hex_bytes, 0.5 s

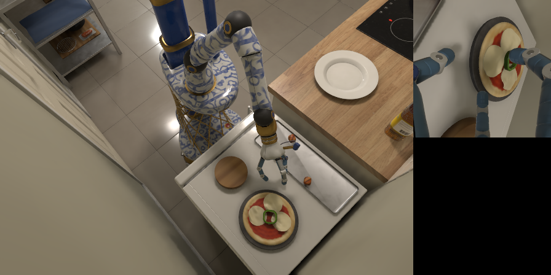R 162 1049 305, 21 68 -71, -67 -42 -60, 77, tips 0 -47 147, 40 23 147, -39 24 146. Base. Camera 1135, -10 90 42, 99 11 0

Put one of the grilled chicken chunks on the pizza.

6D84434F86D2747836767800800800800800800800800800800800800
